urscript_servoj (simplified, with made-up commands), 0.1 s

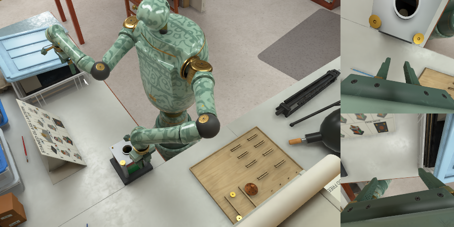R joints 81 -23 63 109 33 152 35, 408 -398 1122, 0 0 -100, 0 -100 0, 110. L joints 106 55 -121 111 -114 79 -59, 428 281 980, 0 -1 -100, -100 2 0, 37. Torso joints 393. Base. Camera 755 878 2142, -41 -49 -77, -75 66 -2
right: servoj([1.4102, -0.4083, 1.1004, 1.9052, 0.5676, 2.6448, 0.6168])
right: rq_move(0)
left: servoj([1.8583, 0.9537, -2.1195, 1.9336, -1.9822, 1.3790, -1.0275])
left: rq_move(169)
set_torso([0.393])
set_base([0.000, 0.000, 0.0000])

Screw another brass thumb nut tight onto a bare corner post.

right: servoj([1.4094, -0.4083, 1.0993, 1.9061, 0.5685, 2.6446, 0.6168])
left: servoj([1.8729, 1.1611, -2.1701, 2.0368, -2.0654, 1.3982, -0.9171])
set_base([0.000, 0.000, 0.0001])
